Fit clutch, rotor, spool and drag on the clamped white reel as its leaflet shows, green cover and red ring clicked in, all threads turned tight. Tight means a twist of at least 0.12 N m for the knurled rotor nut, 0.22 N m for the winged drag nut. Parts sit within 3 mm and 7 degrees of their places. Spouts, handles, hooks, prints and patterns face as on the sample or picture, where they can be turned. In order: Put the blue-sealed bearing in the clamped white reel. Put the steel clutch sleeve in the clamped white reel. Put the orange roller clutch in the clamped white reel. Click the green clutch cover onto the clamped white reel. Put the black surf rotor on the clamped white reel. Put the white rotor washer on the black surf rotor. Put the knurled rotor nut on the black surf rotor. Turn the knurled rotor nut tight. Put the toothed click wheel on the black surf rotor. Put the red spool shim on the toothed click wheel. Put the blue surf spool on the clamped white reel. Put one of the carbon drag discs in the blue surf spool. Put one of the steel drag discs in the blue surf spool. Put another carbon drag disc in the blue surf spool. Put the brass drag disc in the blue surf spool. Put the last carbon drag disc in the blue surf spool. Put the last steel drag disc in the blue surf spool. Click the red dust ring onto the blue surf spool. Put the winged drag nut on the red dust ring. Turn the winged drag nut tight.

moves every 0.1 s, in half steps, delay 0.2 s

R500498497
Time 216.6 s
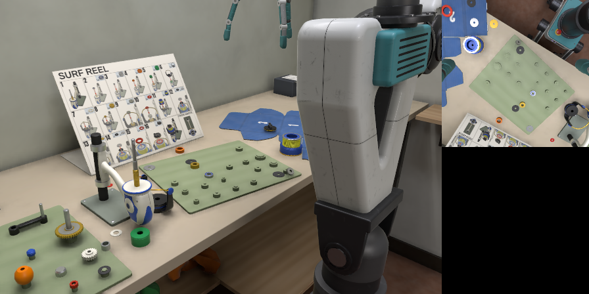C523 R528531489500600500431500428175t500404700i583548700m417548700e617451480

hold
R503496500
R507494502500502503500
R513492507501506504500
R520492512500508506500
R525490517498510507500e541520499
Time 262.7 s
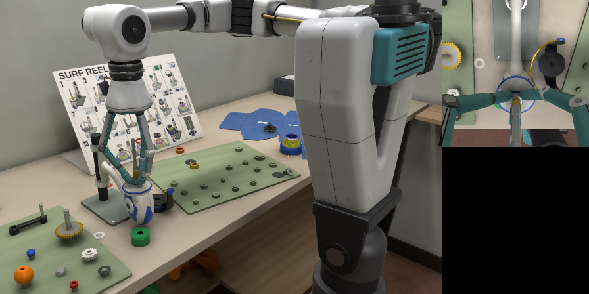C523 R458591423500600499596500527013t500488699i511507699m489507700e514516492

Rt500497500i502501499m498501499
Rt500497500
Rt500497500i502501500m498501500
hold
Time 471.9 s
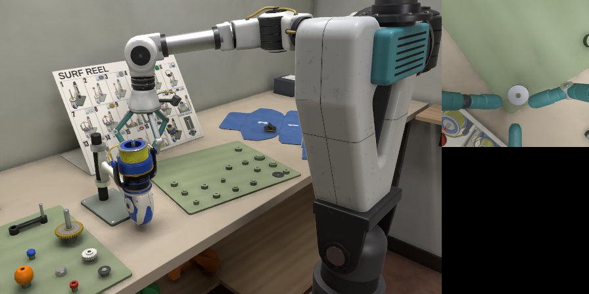C523 R452613491500600500451500413034t500477667i520512667m480511667e538528510

R499552490
R499548493
R499536496
R500526497
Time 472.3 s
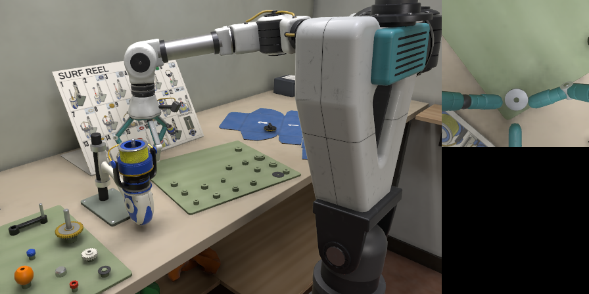C523 R452618490500600500451500413034t500477667i520512667m480511667e537531509

R500518497
R500512497
R500506497
hold
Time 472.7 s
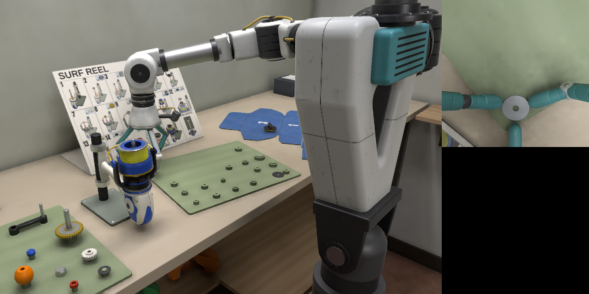C523 R452624490500600500451500413034t500477667i520512667m480511667e537534509

hold
Rt500504501i496498500m504498500
hold
Ri496497500m504498500
R500504494t500501500i499499499m502499499
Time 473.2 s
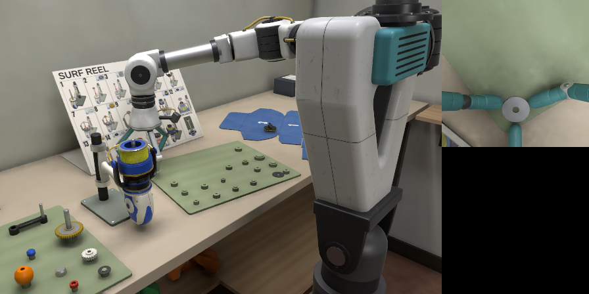C523 R452624490500600500451501413032t500477667i519511667m481511667e537534509

Rt500503499i497498498m504498498
hold
Rt500504499i495497498m505497498
Rt500504499i494497498m505497498
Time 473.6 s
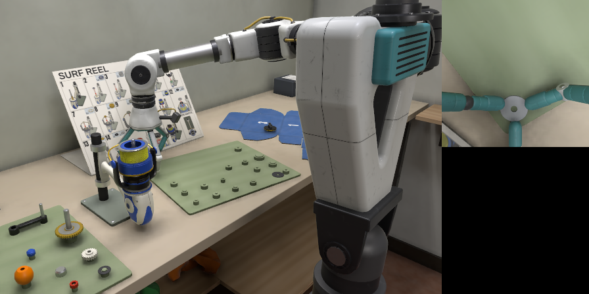C523 R452624490500600501451501413025t500480666i516509667m484509667e537534509

Rt500505498i493497497m506497497
Ri492496497m507496497
Rt500506497i492496496m508496496
hold
R500500494t500507497i490495495m509495495
R501492496
R501478496t500506498i492496496m508495496
R500458497i492496497m507496497
